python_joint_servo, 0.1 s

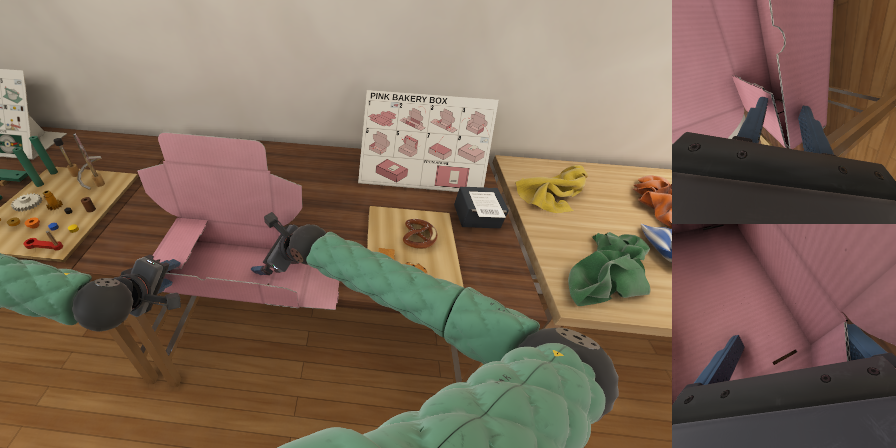R joints 49 49 -77 104 57 -30 -18, 768 -119 814, 45 60 -66, 89 -36 28, 109. L joints 61 41 -102 128 -3 -84 -12, 626 71 867, 81 -4 -58, -53 36 -77, 41. Torso joints 765. Base. Camera 128 -333 1528, 73 4 -68, 9 -100 3
right.servo_j([0.854, 0.851, -1.337, 1.817, 0.993, -0.524, -0.323])
right.gripper.move(0.109)
left.servo_j([1.061, 0.714, -1.786, 2.230, -0.047, -1.470, -0.201])
left.gripper.move(0.041)
torso.move(0.765)
base.move(0.000, 0.000, 0.000)

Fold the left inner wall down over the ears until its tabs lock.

right.servo_j([0.837, 0.845, -1.333, 1.815, 0.926, -0.531, -0.303])
right.gripper.move(0.110)
left.servo_j([1.096, 0.705, -1.763, 2.212, 0.167, -1.439, -0.288])
left.gripper.move(0.034)
torso.move(0.764)
base.move(0.000, 0.000, 0.001)
